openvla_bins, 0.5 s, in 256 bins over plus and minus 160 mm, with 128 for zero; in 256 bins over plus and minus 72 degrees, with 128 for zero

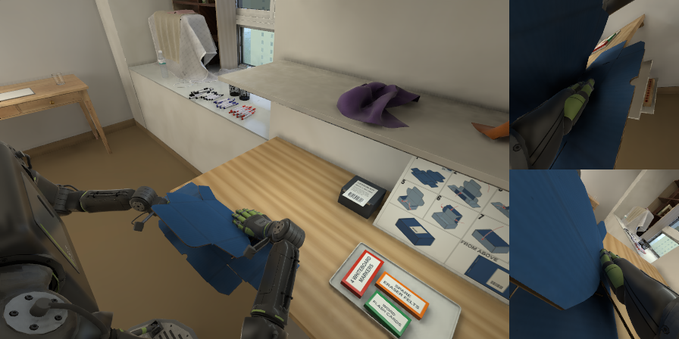R -14 233 780, -15 68 72, -54 -66 52, 24, tips 44 110 70, 26 144 97, 4 153 102, -18 145 98, -40 121 88. L -198 235 824, 31 81 50, -95 24 21, 30, tips 55 -104 74, 27 -143 97, 4 -155 100, -18 -146 96, -40 -124 84. Base. Camera 1518, 1 -79 -61

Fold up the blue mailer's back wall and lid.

136 114 128 130 128 128 98 137 123 129 128 128 128 128 128 128 128 128 128 128 128 128 128 128 128 128 128 128 37 128 128 128 128 129 129 128 129 129 128 128 129 128 128 128 128 128 128
